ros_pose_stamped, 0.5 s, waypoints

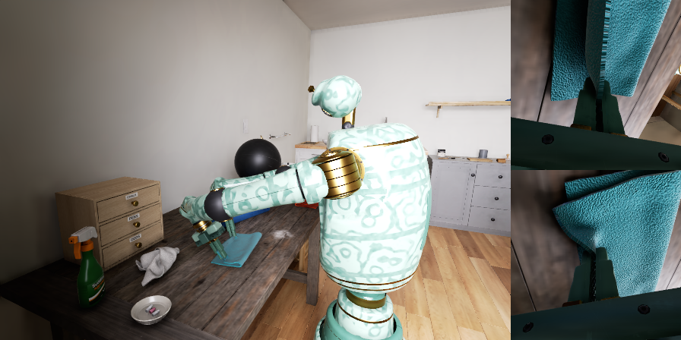R 545 -63 32, -35 12 -93, -91 -26 31, 3. L 492 107 29, -52 -13 -85, -84 -11 53, 3. Base. Camera -23 922 539, 42 -89 -19, -91 -42 0
right_pose: {position: {x: 0.5452, y: -0.0634, z: 0.0320}, orientation: {x: 0.774, y: -0.604, z: -0.180, w: 0.062}}
right_gripper: {position: 0.0028}
left_pose: {position: {x: 0.4924, y: 0.1074, z: 0.0292}, orientation: {x: 0.728, y: -0.626, z: -0.159, w: 0.228}}
left_gripper: {position: 0.0032}
base: {forward: 0.0000, left: 0.0000, turn_left: 0.000}

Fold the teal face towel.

right_pose: {position: {x: 0.5449, y: -0.0632, z: 0.0321}, orientation: {x: 0.774, y: -0.604, z: -0.180, w: 0.063}}
right_gripper: {position: 0.0128}
left_pose: {position: {x: 0.4924, y: 0.1076, z: 0.0298}, orientation: {x: 0.728, y: -0.626, z: -0.160, w: 0.228}}
left_gripper: {position: 0.0132}
base: {forward: -0.0001, left: 0.0002, turn_left: 0.000}
